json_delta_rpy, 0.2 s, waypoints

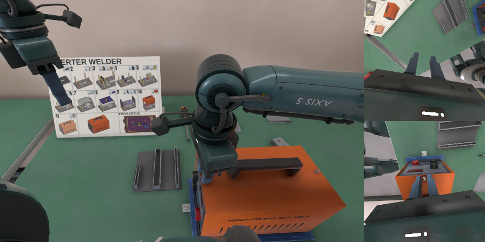R 313 38 979, -1 0 -100, 87 49 -1, 16. L 329 369 1097, -1 0 -100, -50 -87 0, 30. Base. Head 17 41. Camera 110 25 1296, 72 23 -66, 30 -95 0

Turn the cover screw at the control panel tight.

{"right": {"position": {"x": -0.1, "y": -0.1, "z": -0.2}, "rotation": {"roll": 0.5, "pitch": 0.0, "yaw": 28.5}}, "left": {"position": {"x": 0.0, "y": 0.1, "z": 0.0}}, "base": {"forward": -0.1, "left": 0.0, "turn_left": 0.0}}
